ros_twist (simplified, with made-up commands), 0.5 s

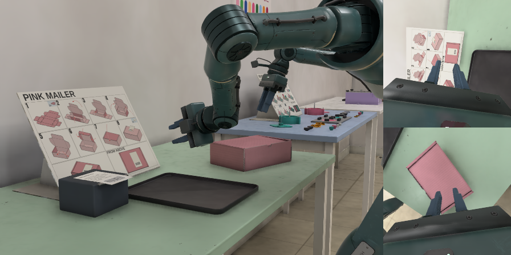R 504 -92 183, 19 33 -92, 87 -50 0, 28. L 491 333 143, 94 -5 -35, -35 2 -94, 30. Base. Camera -392 1144 326, 70 -70 -14, -70 -71 -1

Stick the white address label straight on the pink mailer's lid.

right_twist: {linear: {x: 0.000, y: 0.000, z: 0.000}, angular: {x: 0.00, y: 0.00, z: 0.00}}
right_gripper: {position: 0.028}
left_twist: {linear: {x: -0.142, y: 0.230, z: -0.012}, angular: {x: 0.00, y: 0.00, z: 0.31}}
left_gripper: {position: 0.030}
cmd_vel: {linear: {x: 0.000, y: 0.000}, angular: {z: 0.000}}
